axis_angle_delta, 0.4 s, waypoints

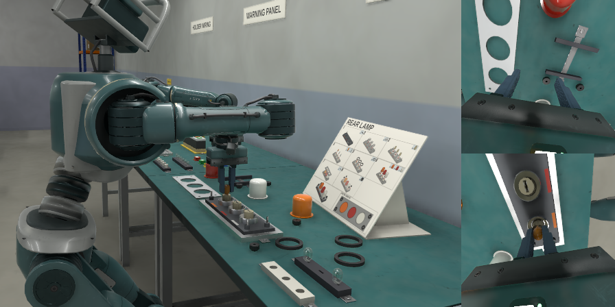R 365 33 68, 1 0 -100, -100 1 -1, 17. L 464 292 86, 1 0 -100, 100 0 1, 70. Base. Camera -113 -1164 419, 37 91 -19, 93 -37 2

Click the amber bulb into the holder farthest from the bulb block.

right position: 0.0 0.0 -1.7; rotation: -0.89 0.46 -0.03 0.1; gripper: 1.0
left position: 0.0 0.0 0.0
base: 0.0 0.0 0.0
